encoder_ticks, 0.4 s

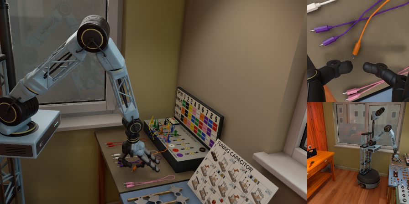R joints 13 40 21 126 -23 12 30, 591 93 802, 8 16 -98, 99 -8 6, 20, tips 0 -23 158, 30 123 159, 0 20 160, -30 125 157. Torso joints 500. Base. Camera 608 -1118 1631, 4 93 -35, 100 -2 8
2192,2508,2289,3478,1784,2181,2392,20,0,-23,158,30,123,159,0,20,160,-30,125,157,500,0,0,2048

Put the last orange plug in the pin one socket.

2008,2507,2164,3461,1726,2181,2522,19,0,-23,158,30,126,156,0,20,160,-30,126,157,501,0,0,2048
